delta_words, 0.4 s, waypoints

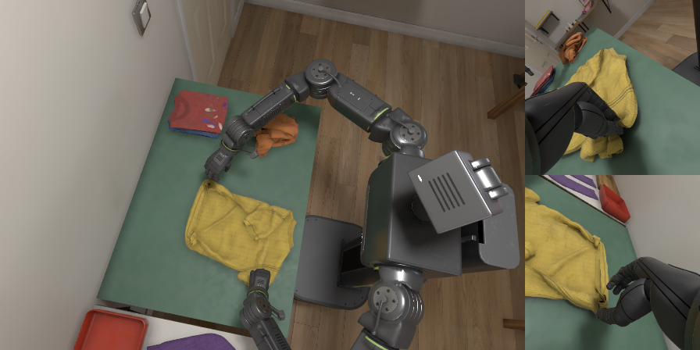R -72 1034 395, 0 100 0, -72 0 -69, 30, tips 13 17 105, 18 60 106, 3 61 105, -11 61 103, -23 63 91. L 77 1130 50, 1 100 0, -19 0 -98, 0, tips 10 -32 106, 14 -44 106, 4 -44 106, -10 -38 102, -23 -40 92. Base. Camera 1155, 6 93 36, 100 -7 0

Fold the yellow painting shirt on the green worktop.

Rt500500500m500501500r500500500l500500500 L up 20 away 4 tipaway 1t505474490i502515494m500506498r500501500l500500500 B500500500
